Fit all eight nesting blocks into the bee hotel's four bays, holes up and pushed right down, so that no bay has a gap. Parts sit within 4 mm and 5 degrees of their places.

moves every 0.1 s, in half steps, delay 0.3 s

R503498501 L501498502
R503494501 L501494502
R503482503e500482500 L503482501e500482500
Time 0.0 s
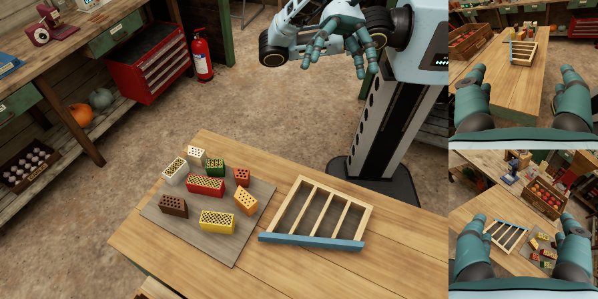C549 R549589377482555418406466498112t519434631i519566631m481566631r481434631e526620452 L647642324410536523529512595112t519566631i519434631m481434631r481566631e733651373

R501464504e500466500 L503464501e500464500
R501446504e500448500 L503446503e499450498
R503438503e497440499 L501438504e499446496
R503440501e497440499 L501440502e499448496
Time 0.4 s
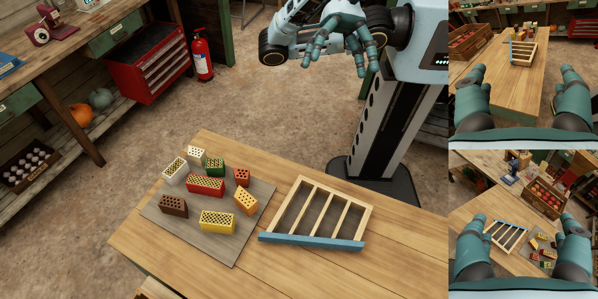C549 R549587376482555418406467498112t519434631i519566631m481566631r481434631e526619452 L647641324410536524529512595112t519566631i519434631m481434631r481566631e732651372

R503446501e499448498 L503448501e499450498
R503450501e500452500 L503452501e498452501
R503450503e500452500 L503452501e498450501
R501450504e501452502 L501450504e500450500
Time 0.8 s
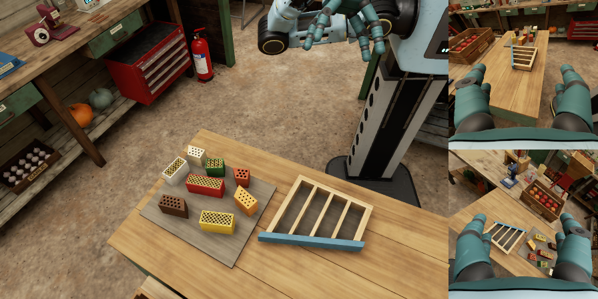C549 R549577377482555418406466498112t519434631i519566631m481566631r481434631e526609452 L647631324410536523529512595112t519566631i519434631m481434631r481566631e732641372

R501458504e501460502 L501456504e501452502
R501472502e503474503 L501472504e499464503
L503488501
hold
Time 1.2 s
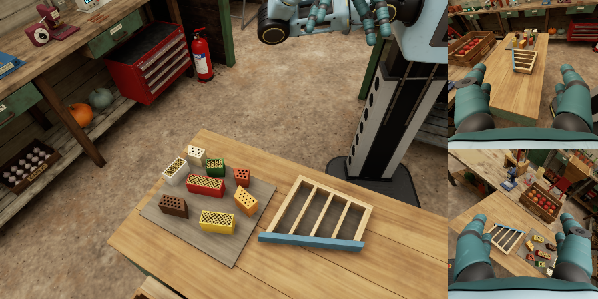C549 R549568377482555418406466498112t519434631i519566631m481566631r481434631e526600452 L647622324410536523529512595112t519566631i519434631m481434631r481566631e732633372

hold
hold
hold
B500499500
R503498503 B500493502
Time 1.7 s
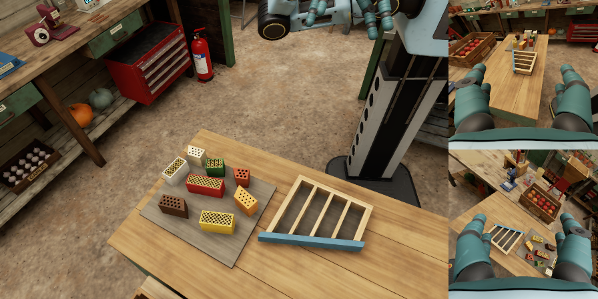C549 R549565376482555418406467498112t519434631i519566631m481566631r481434631e526597452 L647619324410536523529512595112t519566631i519434631m481434631r481566631e732628373

L501498502 B500482505
B499471509
B499461512
B500452514
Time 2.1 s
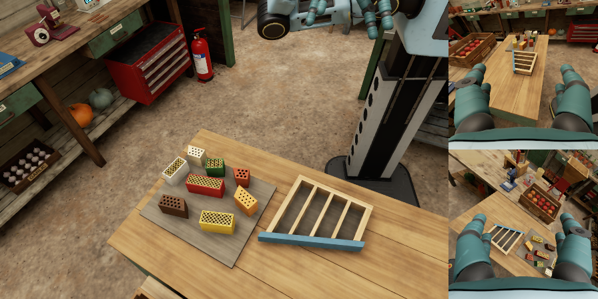C549 R549565376482555418406466498112t519434631i519566631m481566631r481434631e525597452 L647619324409535523529512595112t519566631i519434631m481434631r481566631e732628373

B500446516
B500444517
B499444517
B499446516
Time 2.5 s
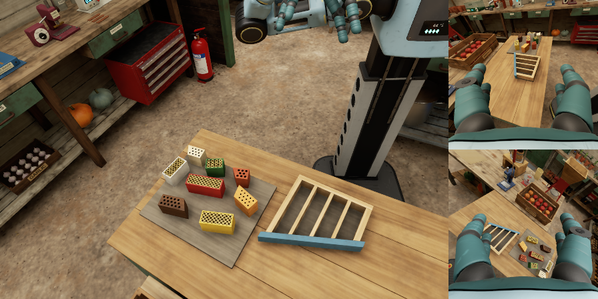C549 R533565376485555418406466495112t519434631i519566631m481566631r481434631e509597451 L633619327409536520525512596112t519566631i519434631m481434631r481566631e718628378

B500450515
B500458513
B500467510
B500478507
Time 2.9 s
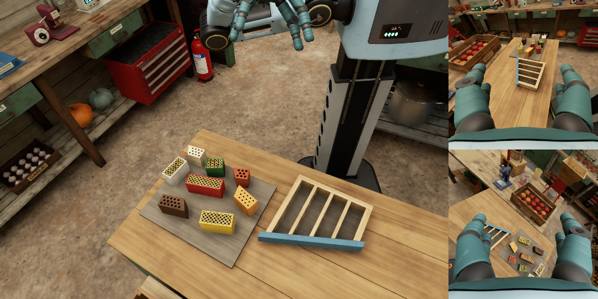C549 R512565374490555417406467490112t519434631i519566631m481566631r481434631e485597447 L614619330408536515520512597112t519566631i519434631m481434631r481566631e697628386

B500489503
hold
hold
hold
